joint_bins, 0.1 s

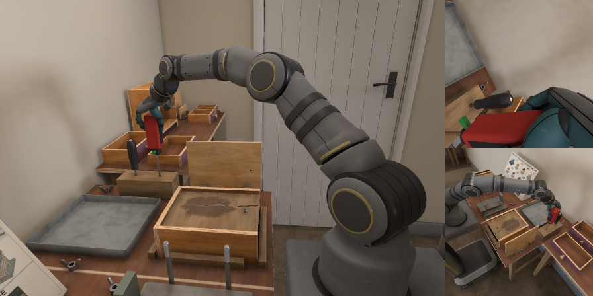R joints 51 46 22 50 -8 43 -45, 565 -395 241, 1 -37 -93, 100 0 1, 36, tips 13 12 104, 18 61 105, 4 61 105. Torso joints 529. Base. Camera 220 380 479, 15 -92 -36, -99 -15 -4

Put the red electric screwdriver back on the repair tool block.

128 128 128 128 128 128 128 69 128 128 128 128 128 128 128 128 128 128 128 128 128
